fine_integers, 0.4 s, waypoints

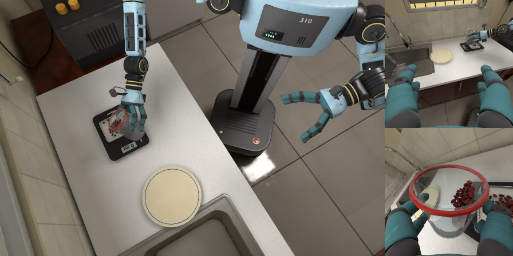R 510 -458 1020, 89 11 -45, -19 -79 -58, 70, tips 19 -42 131, 19 45 131, -19 45 131, -19 -44 131. L 412 71 1199, 48 -75 -44, -85 -52 -5, 112, tips 19 66 131, 19 -66 131, -19 -66 131, -19 66 131. Camera 790 -138 1895, -35 -10 -93, -27 96 0
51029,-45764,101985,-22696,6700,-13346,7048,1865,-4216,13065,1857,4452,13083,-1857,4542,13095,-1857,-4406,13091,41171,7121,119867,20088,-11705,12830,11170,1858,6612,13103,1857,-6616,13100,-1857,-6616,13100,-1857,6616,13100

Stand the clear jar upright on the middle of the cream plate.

61416,-34136,101162,-24100,-461,-15548,5641,1861,-2353,12874,1857,1553,12686,-1857,1541,12696,-1857,-1530,12692,41191,7158,119860,20075,-11701,12838,11170,1858,6612,13103,1857,-6616,13100,-1857,-6616,13100,-1857,6616,13100
